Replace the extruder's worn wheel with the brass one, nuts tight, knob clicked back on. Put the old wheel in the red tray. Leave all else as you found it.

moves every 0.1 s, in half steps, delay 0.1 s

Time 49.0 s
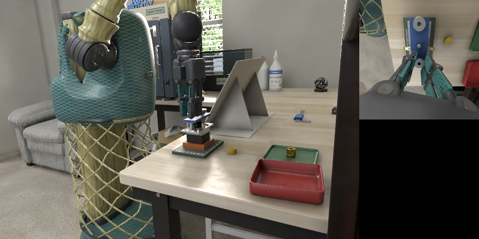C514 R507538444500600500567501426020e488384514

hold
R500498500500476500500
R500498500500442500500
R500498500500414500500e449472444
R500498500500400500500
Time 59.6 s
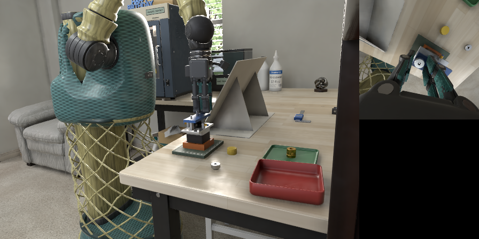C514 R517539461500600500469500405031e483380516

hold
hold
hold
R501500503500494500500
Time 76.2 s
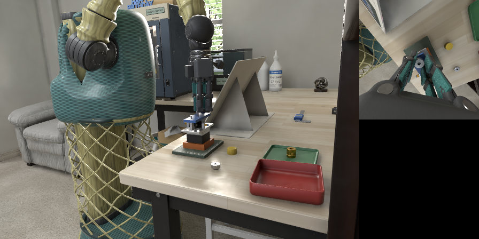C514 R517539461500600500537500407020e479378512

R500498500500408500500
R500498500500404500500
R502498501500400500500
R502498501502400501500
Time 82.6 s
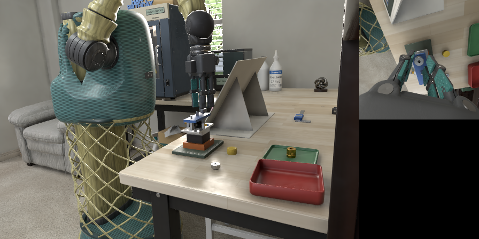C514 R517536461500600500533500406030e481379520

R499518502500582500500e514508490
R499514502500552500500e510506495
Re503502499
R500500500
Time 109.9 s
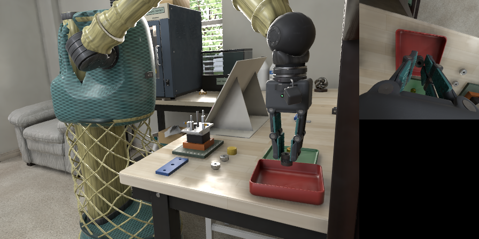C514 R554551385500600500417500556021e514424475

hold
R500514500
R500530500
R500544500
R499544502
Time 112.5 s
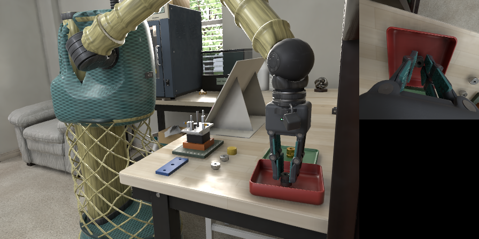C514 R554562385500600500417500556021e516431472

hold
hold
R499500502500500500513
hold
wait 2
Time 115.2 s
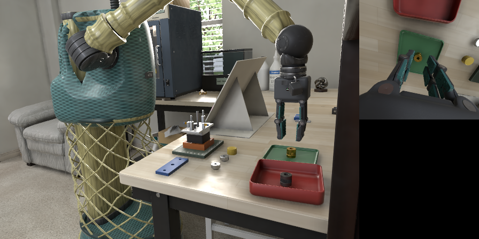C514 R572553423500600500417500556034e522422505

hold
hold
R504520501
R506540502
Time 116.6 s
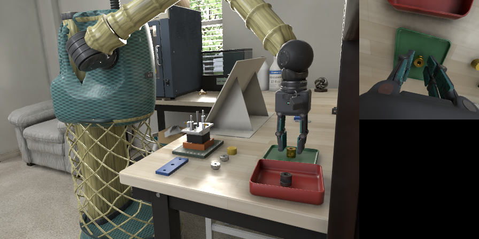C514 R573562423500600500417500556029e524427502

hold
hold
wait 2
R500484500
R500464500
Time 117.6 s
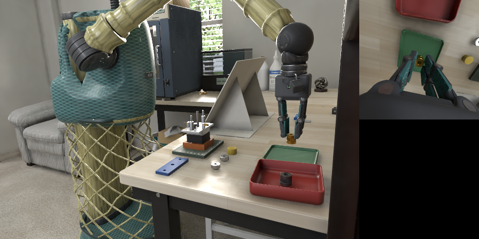C514 R572546424500600500416501555021e517415506

R451404522500498500500e432412510
R428422534e421408510
R411454543502498501500e420414506
R400484550e431430512
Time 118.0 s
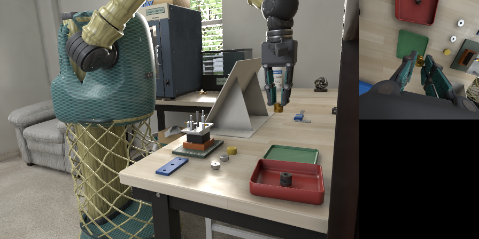C514 R560527429501600499416501554021e501396509

R393500552501498503500e440444523
R393502554
R393500554501498503500
R393500552
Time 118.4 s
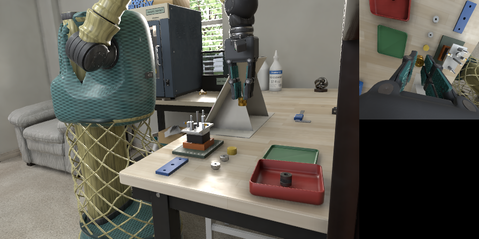C514 R537527441501600500415501553021e488384514

R398504549502498501500e450464530
R406508545e458472526
R428512536e472482514
R455516521e487490502
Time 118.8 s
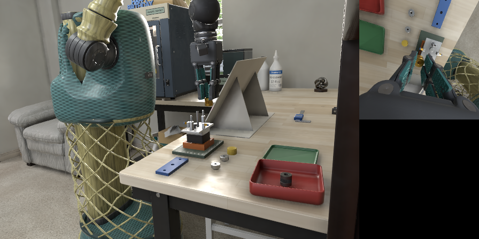C514 R516528451501600500414501552021e478377519

R480514510e497498497
hold
hold
hold
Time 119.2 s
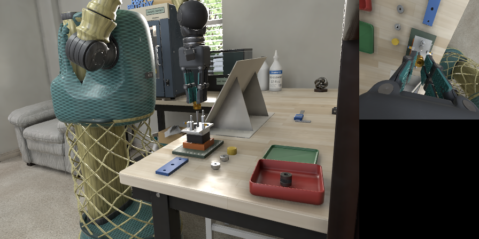C514 R512530453500600500415500552021e478377519

hold
hold
hold
hold
R501504498
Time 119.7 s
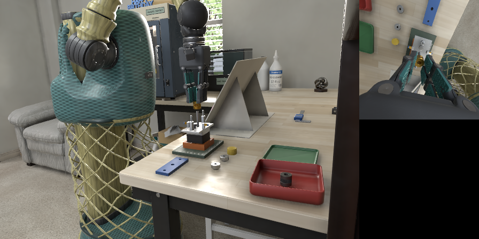C514 R512530453500600500415500552021e478377519

R499508497
R500510500
R500510500
R500510500
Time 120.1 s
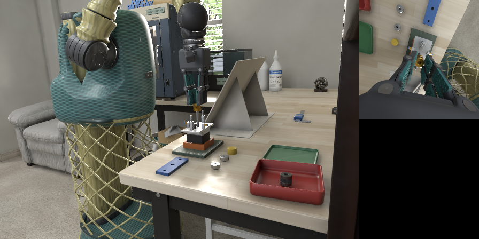C514 R512532452500600500415500552021e479378517

R500510500
R500512500
R500512500
R500510500
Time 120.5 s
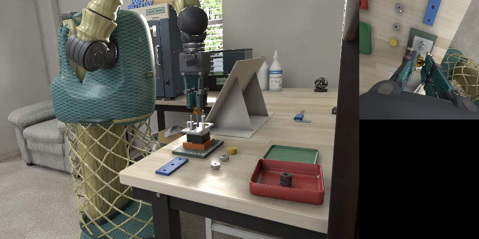C514 R512534453500600500415500552021e480379515

R500510500
R500510500
R500510500
R500510500
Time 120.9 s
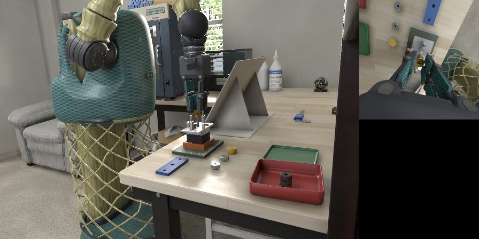C514 R512537453500600500415500552021e481379513

R500510500
R501510498
R501510498
R501510498
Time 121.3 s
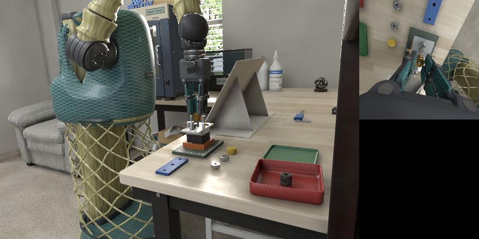C514 R512539453500600501415500552021e482380511

R500510500
R500512500
R501512498
R501510498
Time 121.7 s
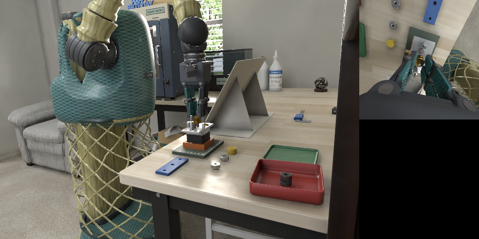C514 R512542453500600501415500552021e484381509

R501510498
R500510500
R500510500
R501510498
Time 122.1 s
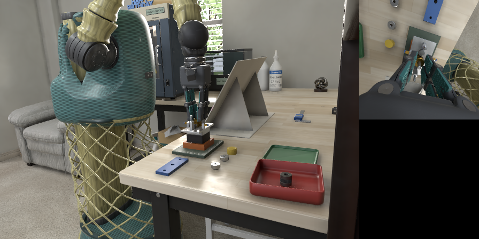C514 R512544453500600500415500552021e485382507

R501510498
hold
R501500498
hold
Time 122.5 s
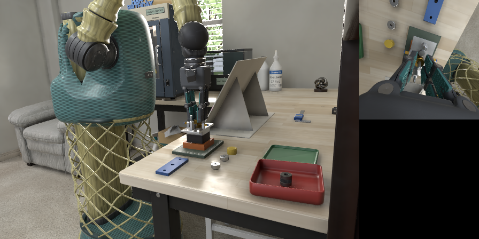C514 R512544453500600500415500552021e485383507

hold
hold
hold
hold
R500500500
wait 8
R500500500500500500511
hold
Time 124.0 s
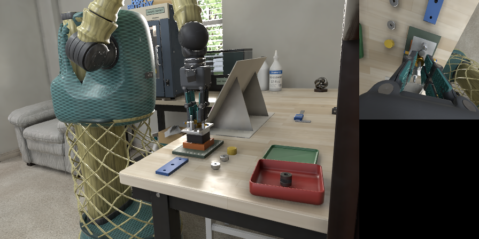C514 R512544453500600500415500552023e485382507

hold
hold
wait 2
R500482500
R499464497
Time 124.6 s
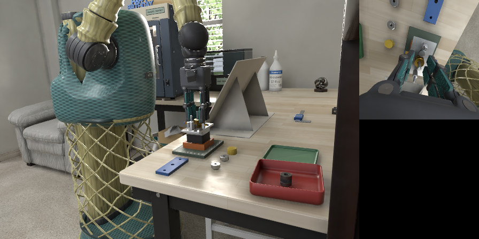C514 R512544452500600500415500552032e484382508

R488446484
R476442465
R460460435
R446484411e494502458
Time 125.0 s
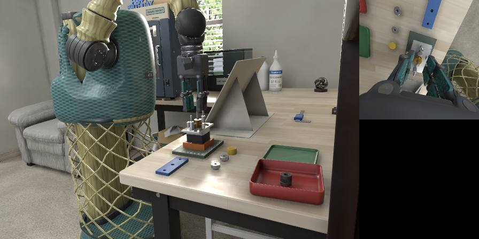C514 R508533447501600500414500552032e477377509

R441504401e506512443
R442520406e518522437
R450552425497500501500e524534419
R464584442
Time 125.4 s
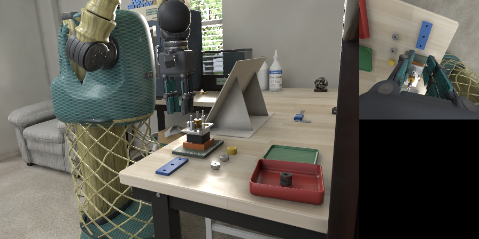C514 R496535427501600501415500552032e480382494

R478602464
R487602481
R496580494
R500554500
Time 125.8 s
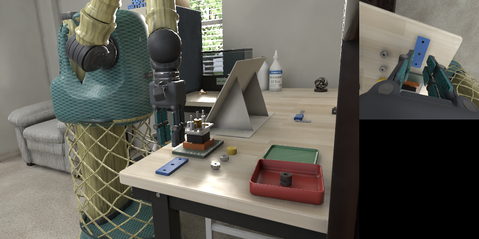C514 R491556420500600501415500552032e483392474

R501528503
hold
hold
hold
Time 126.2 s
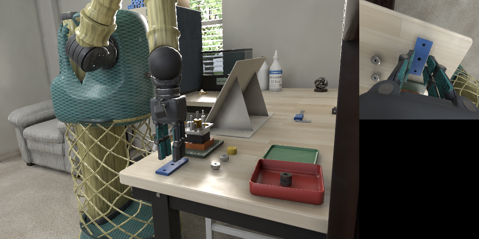C514 R491561420500600500415500552032e483394470

R500500500
hold
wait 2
R501514498500500500520
R501530498
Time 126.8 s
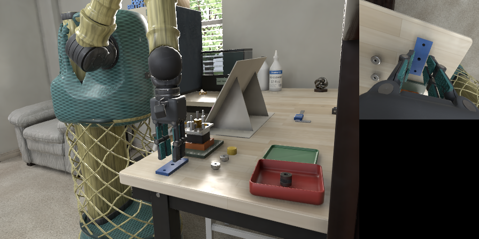C514 R491561420500600500415500552032e484395469

R501532498
R500524500
R499512502
hold
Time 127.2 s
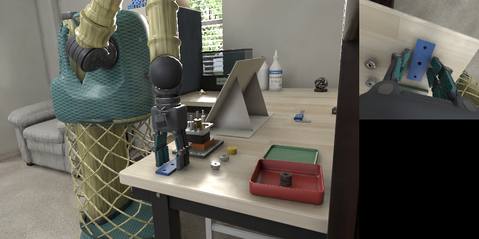C514 R491567419500600500415500552052e484398465

hold
R499498502500500500478
hold
R500500500
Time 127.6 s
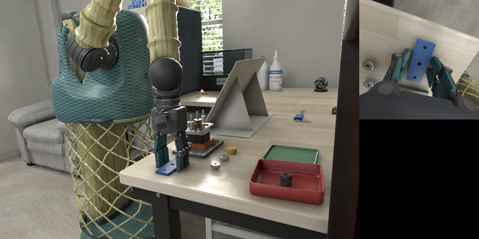C514 R491567420500600500414500552039e484398465

hold
hold
hold
R500484500
R500462500
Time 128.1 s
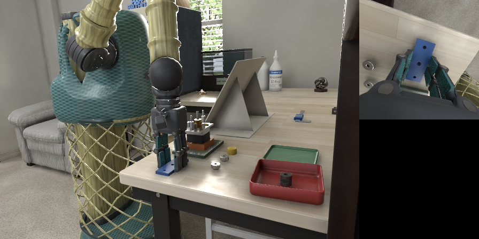C514 R491566419500600500415500552039e484397466

R501434503
R502412507
R506396513
R513390519
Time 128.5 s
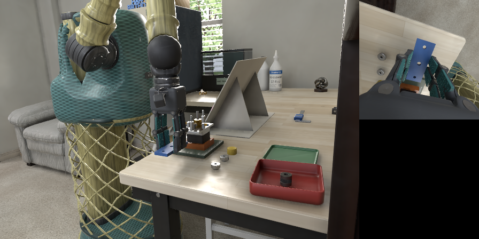C514 R492549420501600500414501552039e482387482

R524398537
R536418560
R548450580
R557482592
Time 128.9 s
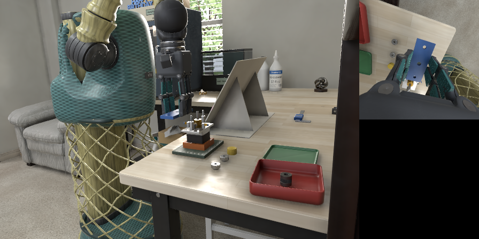C514 R499531432500600499415500552039e481380507

R559500592e504494566
R552508586e490490539
R540512565e488492513
R526518542e496498499
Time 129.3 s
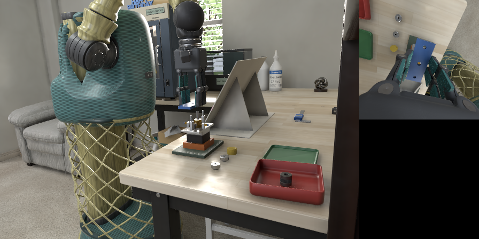C514 R510532450500600499414500552039e482379519

R515514519
hold
hold
hold
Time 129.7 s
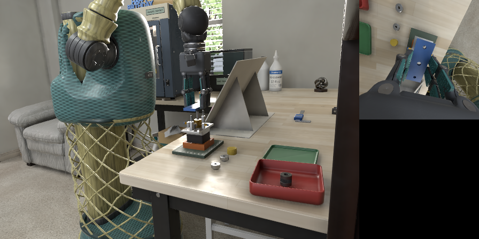C514 R512534452500600500414500552039e482379518

hold
hold
hold
R500502500
R499506502
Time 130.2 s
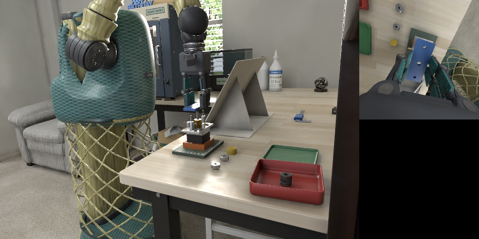C514 R512534452500600500414500552039e482379518

R499510502
R500510500
R500510500
R499510502
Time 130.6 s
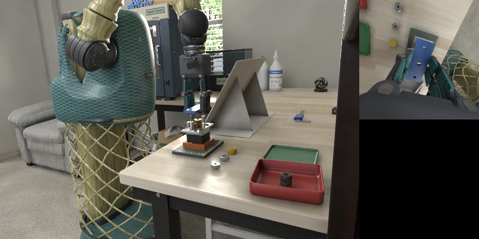C514 R512536452500600500414500552039e483380516

R499510502
R500510500
R500510500
R500512500
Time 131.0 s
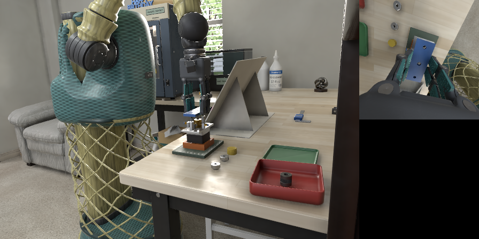C514 R512539452500600500414500552039e484381514

R500512500
R500510500
R500510500
R499510502
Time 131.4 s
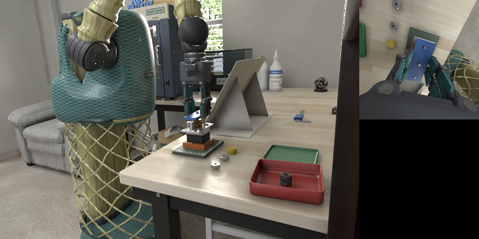C514 R512541452500600500414500552039e485382512

R499510502
R500510500
R500508500
R500506500
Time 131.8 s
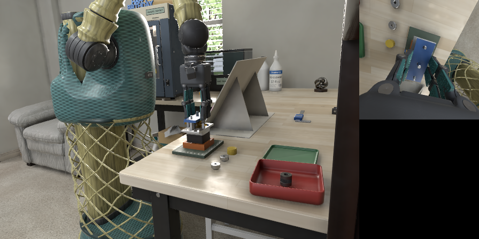C514 R512543453500600500414500552039e486383511

hold
hold
R500500500
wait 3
R500500500500500500510
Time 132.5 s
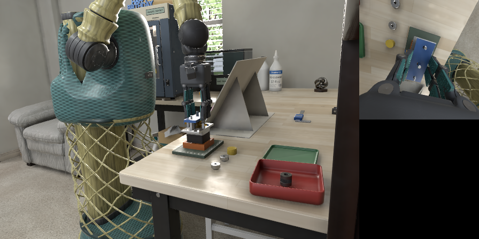C514 R512543452500600500414500552039e486383511

R500500500500500500509
hold
hold
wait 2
R499484502
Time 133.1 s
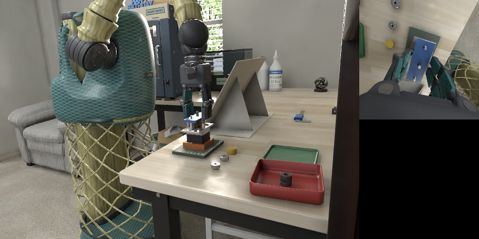C514 R512543452500600500414500552049e486383511

R501468498
R514454477
R528450452
R545468424
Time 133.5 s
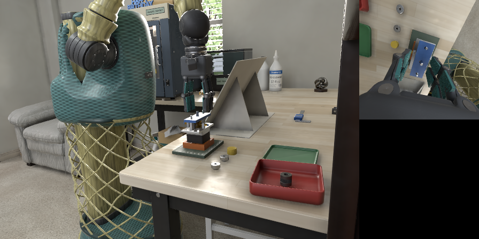C514 R515534447500600500414500552049e484381515

R555496408
R551538411
R541574429
R527596454
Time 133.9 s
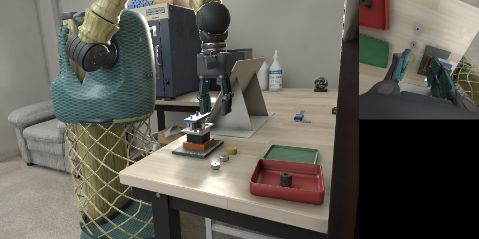C514 R525540429500600501414499552049e494391500

R514600475
R505584491
R503560499
R499530502
